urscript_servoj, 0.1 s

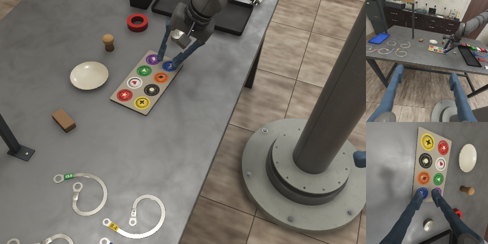R joints 69 52 -102 115 74 -100 63, 481 -312 41, 28 -32 -91, 60 -68 42, 26. L joints 35 83 -59 131 116 -21 140, 430 184 232, 41 -79 -46, -88 -47 1, 124. Camera 920 271 776, -37 -44 -82, -77 63 1
servoj([1.1995, 0.9059, -1.7724, 2.0026, 1.2837, -1.7483, 1.1047]) # right
rq_move(202) # right
servoj([0.6148, 1.4498, -1.0357, 2.2865, 2.0293, -0.3744, 2.4366]) # left
rq_move(0) # left

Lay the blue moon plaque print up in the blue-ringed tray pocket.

servoj([1.2044, 0.9143, -1.7725, 2.0206, 1.2785, -1.7462, 1.0808]) # right
